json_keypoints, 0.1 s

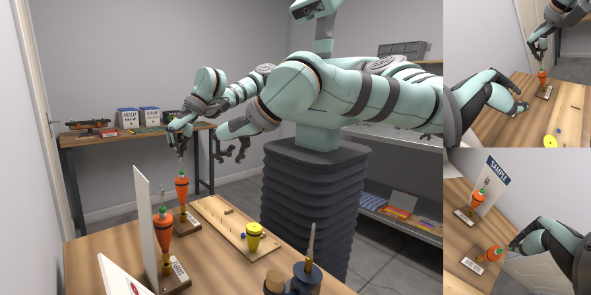R 568 -7 222, 1 0 -100, 100 -4 1, 0, tips 9 36 104, 14 43 105, 5 38 54. L 537 166 249, -24 -35 -91, -82 57 0, 12, tips 13 -22 105, 13 -57 106, 6 -37 62. Base. Camera 812 530 407, -55 -79 -28, -82 57 1
{"right": {"points": [567.3, -7.3, 341.9, 558.0, -7.1, 221.8, 578.0, -7.9, 221.9], "thumb": [8.9, 36.4, 103.9], "index": [14.4, 42.7, 105.3], "middle": [5.3, 37.5, 53.5]}, "left": {"points": [566.2, 207.5, 358.1, 524.1, 174.7, 249.4, 550.6, 156.3, 249.5], "thumb": [13.0, -21.9, 104.6], "index": [12.5, -56.7, 105.7], "middle": [5.7, -36.8, 62.0]}, "base": [0.0, 0.0, 0.000]}

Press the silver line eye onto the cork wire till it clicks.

{"right": {"points": [568.4, -7.0, 331.5, 558.5, -7.0, 211.5, 578.5, -7.8, 211.5], "thumb": [18.2, 60.4, 92.9], "index": [18.5, 19.9, 93.3], "middle": [5.3, 37.6, 52.9]}, "left": {"points": [567.5, 207.4, 357.5, 525.2, 174.7, 248.9, 551.8, 156.2, 248.9], "thumb": [13.1, -22.0, 104.6], "index": [12.4, -56.5, 105.7], "middle": [5.7, -36.9, 61.7]}, "base": [0.1, -0.2, 0.000]}
